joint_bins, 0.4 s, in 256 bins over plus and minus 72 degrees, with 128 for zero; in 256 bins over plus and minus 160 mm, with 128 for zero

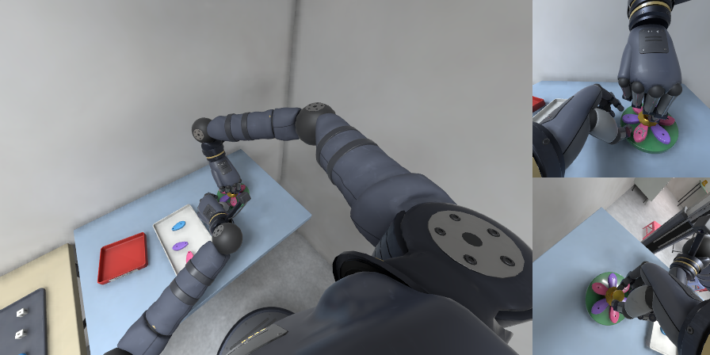R joints 82 25 -99 70 104 -98 -142, 532 -169 51, 17 2 -98, -98 -11 -17, 11, tips 15 29 125, 16 64 126, 7 45 63, -10 43 56, -22 42 51. L joints 26 2 -67 96 -33 -77 109, 517 -115 32, 50 -43 -75, -83 -48 -28, 18, tips 16 -23 124, 15 -70 125, 6 -43 75, -10 -40 66, -21 -39 60. Torso joints 718. Base. Camera 115 -43 587, 55 -36 -75, -54 -84 0

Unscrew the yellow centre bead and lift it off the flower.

125 133 133 128 136 138 160 41 128 116 131 127 140 131 128 128 128 128 128 128 128 128 128 128 128 128 128 128 128 128 62 127 129 128 128 128 128 128 128 128 128 128 128 128 128 128 129 128 128 128
